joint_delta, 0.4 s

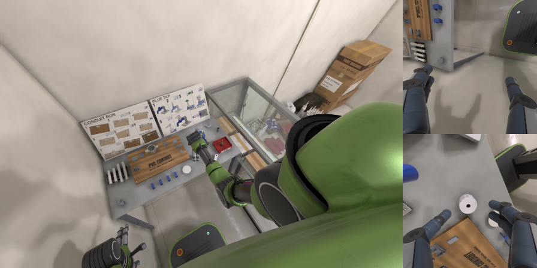R joints 2 12 72 -15 -57 -148, 559 -249 62, -15 8 -99, -87 46 17, 68, tips 0 -43 146, 12 42 147, -12 42 147. L joints 0 -41 138 0 -112 0, 243 221 194, 43 0 -90, -90 0 -43, 126, tips 0 75 145, 12 -74 147, -12 -74 147. Torso joints 836. Camera 96 -36 983, 52 -29 -80, -48 -88 0

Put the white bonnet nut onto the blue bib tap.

R500515420487562522484t500509500i500491500m500491500
